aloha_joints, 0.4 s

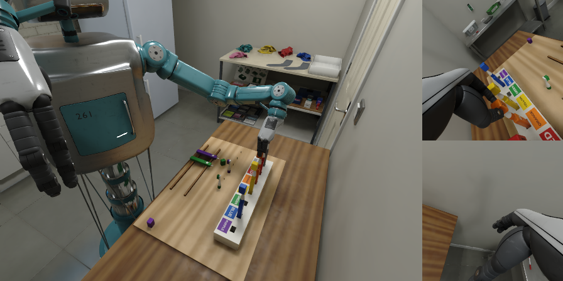R joints 106 12 -53 67 54 -107 42, 564 -100 554, 0 0 -100, 100 0 0, 96, tips 15 -12 123, 21 106 124, 4 106 125. L joints 34 49 1 74 80 -98 -65, 455 451 216, -1 -2 -100, -49 87 -1, 4, tips 15 -33 124, 16 -59 125, 7 -45 62. Torso joints 442. Base. Camera 840 -67 732, -64 47 -61, 58 82 3
[0.591, 0.864, 0.017, 1.285, 1.396, -1.706, -1.128, 0.04, 0.015, -0.033, 0.124, 0.016, -0.059, 0.125, 0.007, -0.045, 0.062, 1.843, 0.202, -0.924, 1.161, 0.950, -1.863, 0.728, 1.00, 0.015, -0.012, 0.123, 0.021, 0.106, 0.124, 0.004, 0.106, 0.125, 0.442, 0.000, 0.000, 0.000]

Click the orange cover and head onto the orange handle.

[0.568, 0.851, 0.014, 1.259, 1.386, -1.678, -1.164, 0.00, 0.020, -0.069, 0.106, 0.023, -0.023, 0.105, 0.007, -0.045, 0.062, 1.844, 0.198, -0.926, 1.152, 0.948, -1.860, 0.726, 1.00, 0.015, -0.012, 0.123, 0.021, 0.106, 0.124, 0.004, 0.106, 0.125, 0.442, 0.000, 0.000, 0.000]
